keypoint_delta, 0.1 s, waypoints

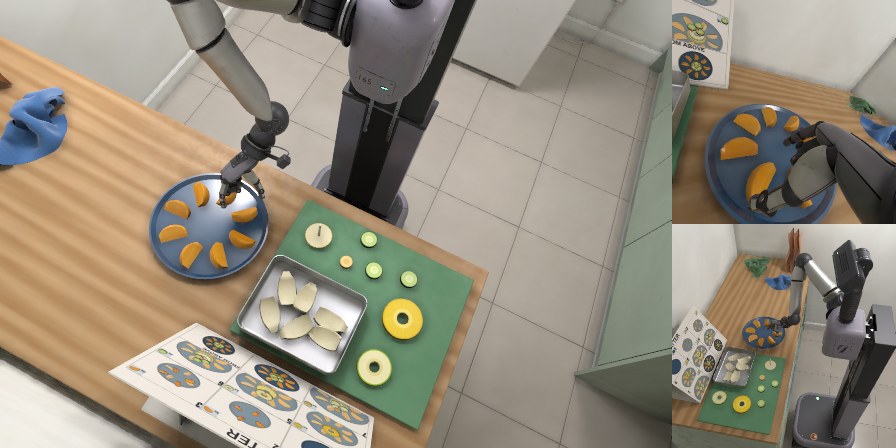R -123 938 489, 13 91 -39, -95 0 -32, 51, tips 13 -5 104, 13 80 105, 5 36 62, -9 34 56. Base. Camera 1016, 9 90 42, 100 -10 0

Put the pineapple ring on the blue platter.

R501475500495501500504501503t500503500i500499500m500500499r500500499 B500500500
